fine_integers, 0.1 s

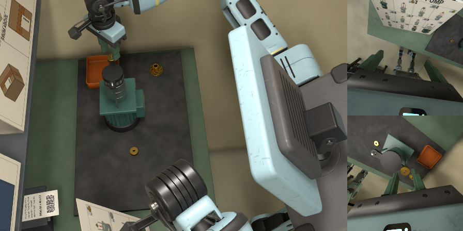R 503 -506 284, -1 0 -100, 59 -81 0, 35. L 442 121 460, 0 0 -100, 0 -100 0, 110. Base. Camera 488 421 1337, -9 -54 -84, -98 22 -4
50322,-50582,28377,-29852,-9693,91,3480,44204,12126,45971,31393,24,-19,11000,0,0,0

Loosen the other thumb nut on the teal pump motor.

50330,-50470,27828,-30593,-6986,86,3480,44201,12123,45972,31393,21,-18,11000,-21,17,-2
